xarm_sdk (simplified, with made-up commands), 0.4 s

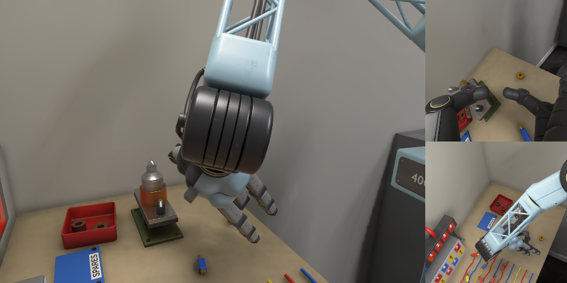R 535 -191 123, -13 -80 -59, -70 50 -52, 25, tips 0 -25 158, 30 125 157, 0 23 161, -30 124 157. Camera 666 325 368, -25 -92 -29, -97 26 0
arm.set_servo_cartesian([534.8, -191.0, 123.5, -138.7, -38.2, -153.9])
arm.set_gripper_position(141)
arm.move_thumb(0.0, -25.5, 157.9)
arm.move_index(30.3, 124.5, 157.0)
arm.move_middle(0.0, 23.1, 160.5)
arm.move_ring(-30.3, 124.4, 157.1)

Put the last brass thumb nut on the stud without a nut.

arm.set_servo_cartesian([496.7, -209.0, 113.3, -149.8, -18.0, -178.6])
arm.set_gripper_position(140)
arm.move_thumb(0.0, -25.3, 158.0)
arm.move_middle(0.0, 23.1, 160.4)
arm.move_ring(-30.3, 124.2, 157.6)
